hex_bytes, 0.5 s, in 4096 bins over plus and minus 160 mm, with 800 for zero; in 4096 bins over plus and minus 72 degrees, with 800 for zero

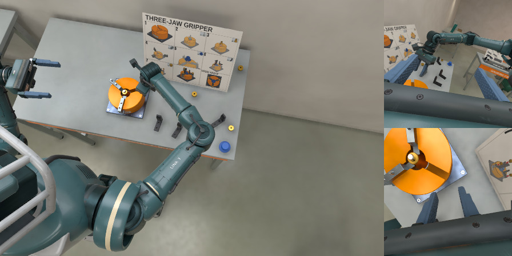R -210 965 445, -27 95 15, 51 1 86, 40. L -475 717 362, 100 7 -5, -5 -11 -99, 110. Base. Camera 1079, -1 97 26, 100 1 0

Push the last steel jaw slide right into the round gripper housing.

3239D671784380273CA3C800800800800800800000800800800
